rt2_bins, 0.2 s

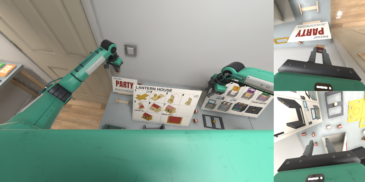R 491 -480 211, 1 -1 -100, -98 22 -1, 42. L 687 148 215, 8 -8 -99, 45 89 -3, 21. Base. Head 0 58. Camera 125 -2 812, 53 0 -85, 0 -100 0

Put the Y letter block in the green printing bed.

0 120 127 134 129 129 128 157 96 130 150 128 127 82 227 128 128 128 128 128
